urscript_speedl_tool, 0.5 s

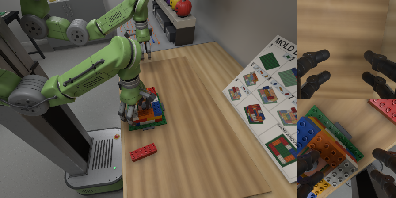R -85 454 370, -1 100 0, -54 0 -84, 77, tips 18 -46 146, 18 46 146, -18 46 147, -18 -45 146. L -59 434 759, 0 100 0, -16 0 99, 49, tips 19 33 146, 18 -33 147, -18 -33 147, -18 33 146. Base. Camera 1356, -7 72 69, 100 9 0

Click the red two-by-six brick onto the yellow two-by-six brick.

speedl(in_tool([0.097, 0.028, 0.003, 0.01, 0.01, 1.74]), a=5) # right
rq_move(101) # right
set_thumb([0.000, 0.000, 0.000]) # right
set_index([0.000, 0.000, 0.000]) # right
set_middle([0.000, 0.000, 0.000]) # right
set_ring([0.000, 0.000, 0.000]) # right
speedl(in_tool([0.000, 0.000, 0.000, 0.00, 0.00, 0.00]), a=5) # left
rq_move(156) # left
set_thumb([0.000, 0.000, 0.000]) # left
set_index([0.000, 0.000, 0.000]) # left
set_middle([0.000, 0.000, 0.000]) # left
set_ring([0.000, 0.000, 0.000]) # left
set_base([0.000, 0.000, 0.000])
